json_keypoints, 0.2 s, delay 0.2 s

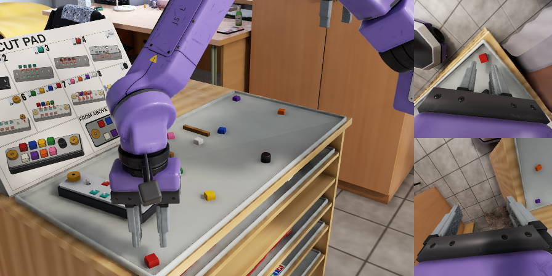R 500 -159 228, 0 0 -100, 0 100 0, 94. L 212 669 50, 0 0 -100, 62 78 0, 29. Base. Camera -256 939 469, 70 -57 -43, -63 -77 -1
{"right": {"points": [500.5, -159.4, 347.8, 500.3, -216.3, 227.8, 500.3, -102.3, 227.8]}, "left": {"points": [211.6, 669.1, 169.7, 227.4, 688.3, 49.8, 196.5, 649.7, 49.7]}, "base": [0.0, 0.0, 0.000]}

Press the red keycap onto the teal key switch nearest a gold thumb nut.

{"right": {"points": [500.3, -159.7, 347.6, 500.1, -216.6, 227.6, 500.2, -102.6, 227.6]}, "left": {"points": [211.4, 668.3, 143.4, 227.1, 687.6, 23.4, 196.3, 648.9, 23.3]}, "base": [0.0, -0.1, 0.000]}
